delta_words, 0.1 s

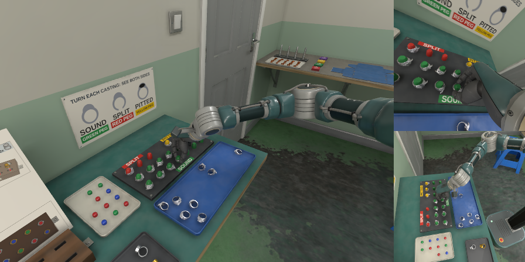R -61 519 616, -13 99 -8, -60 -1 80, 10, tips 15 29 125, 15 64 126, 6 43 72, -9 40 64, -21 40 58. Base. Camera 550, 1 55 84, 100 -1 0

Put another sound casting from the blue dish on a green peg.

R down 1 away 1 close 10t500504499i500496499m500500500r500500500l500500501 B500500500
